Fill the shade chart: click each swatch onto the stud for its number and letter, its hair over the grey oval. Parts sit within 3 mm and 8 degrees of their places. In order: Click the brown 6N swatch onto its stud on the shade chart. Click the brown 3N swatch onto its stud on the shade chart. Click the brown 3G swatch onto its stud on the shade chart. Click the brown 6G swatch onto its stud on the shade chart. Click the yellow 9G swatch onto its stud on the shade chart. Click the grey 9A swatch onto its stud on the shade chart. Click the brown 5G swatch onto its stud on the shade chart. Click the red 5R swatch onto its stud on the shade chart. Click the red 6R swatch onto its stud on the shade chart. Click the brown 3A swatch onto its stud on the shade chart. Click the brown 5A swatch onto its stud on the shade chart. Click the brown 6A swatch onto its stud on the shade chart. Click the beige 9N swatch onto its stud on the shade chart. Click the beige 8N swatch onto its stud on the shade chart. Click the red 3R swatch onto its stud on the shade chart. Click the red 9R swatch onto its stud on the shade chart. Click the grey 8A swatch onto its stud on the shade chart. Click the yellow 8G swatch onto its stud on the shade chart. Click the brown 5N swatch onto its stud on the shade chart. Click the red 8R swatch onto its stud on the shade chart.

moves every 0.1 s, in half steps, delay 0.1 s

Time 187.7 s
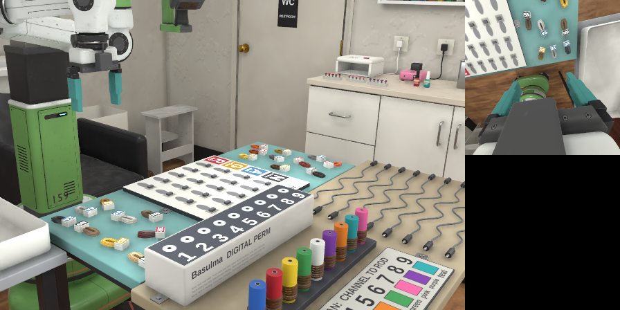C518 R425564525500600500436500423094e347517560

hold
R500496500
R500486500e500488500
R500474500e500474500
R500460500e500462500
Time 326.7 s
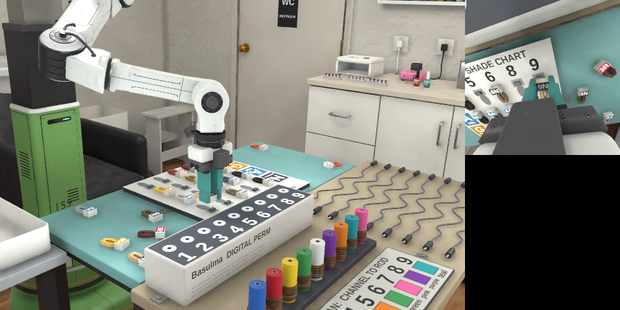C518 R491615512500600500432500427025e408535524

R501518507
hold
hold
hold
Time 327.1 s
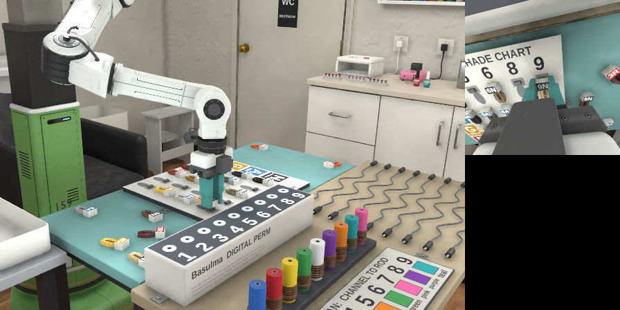C518 R491618513500600500436500423025e409536525

R501506498
R501514498
R503514499
R502510501498500499500
hold
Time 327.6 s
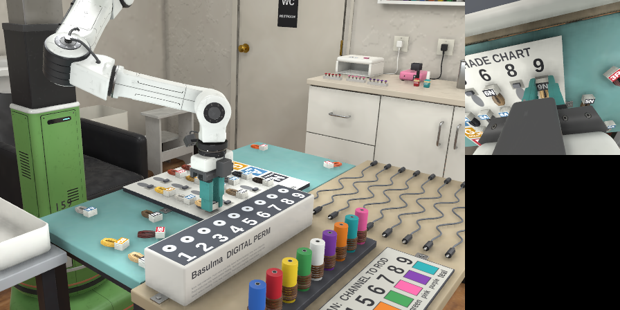C518 R491620513500600500436500423025e410537525

hold
hold
R500508500
R500516500
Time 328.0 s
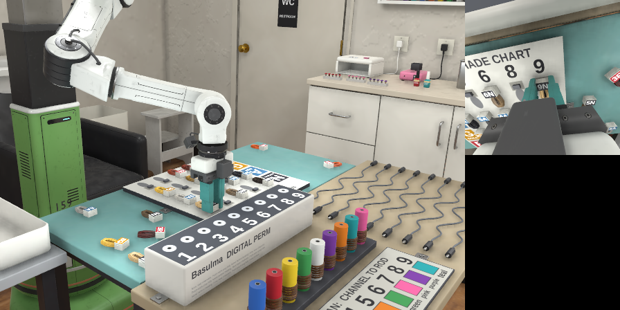C518 R491621513500600500436500423025e410538526

R500522500
R500526500
hold
R499524502
R499512502
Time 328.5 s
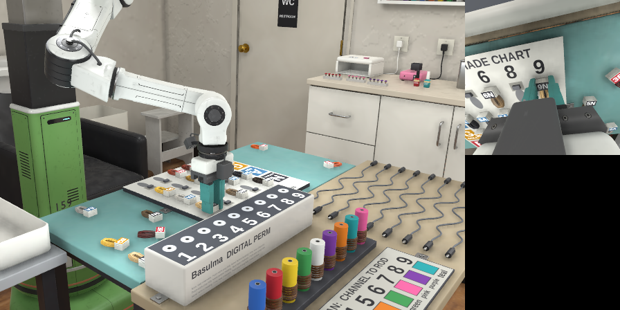C518 R491621513500600500436500423025e410538526

R499502502
R499498502
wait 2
R500498500500500500512
hold
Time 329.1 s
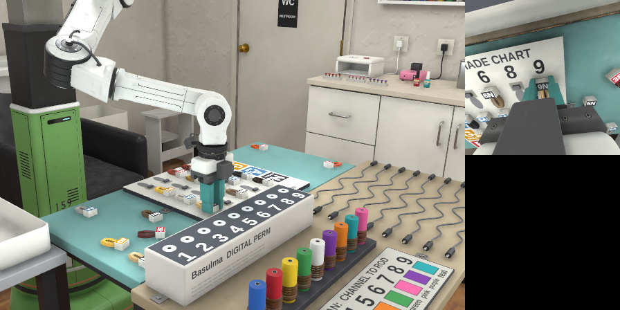C518 R491621513500600500436500423025e410539526

R500498500498500499500
hold
hold
hold
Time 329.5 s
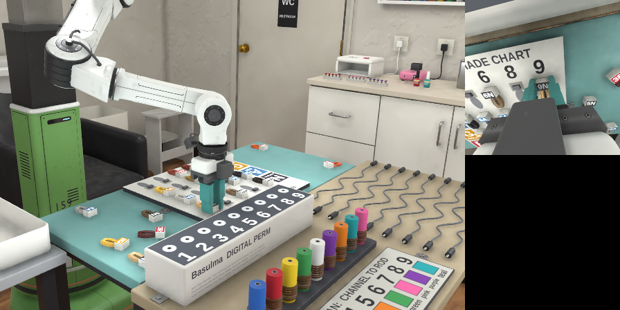C518 R492621513500600500436500423031e410539526

hold
hold
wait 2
R500482500500500500514e496486494
R497464497e494476489
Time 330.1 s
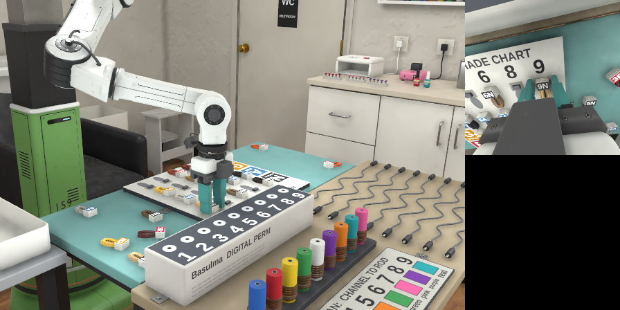C518 R491621513500600500436500423037e410539526

R489454480
R478456460
R466464438
R458472421
